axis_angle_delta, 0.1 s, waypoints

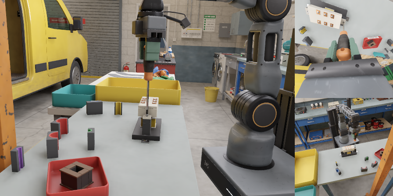R 402 -8 250, 0 1 -100, -20 98 1, 31. Base. Camera 535 723 298, -17 -96 -22, -98 17 4

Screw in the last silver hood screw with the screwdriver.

position: 0.0 0.0 0.4; rotation: -0.83 0.16 -0.53 0.2; gripper: 0.0
base: 0.0 0.0 0.0
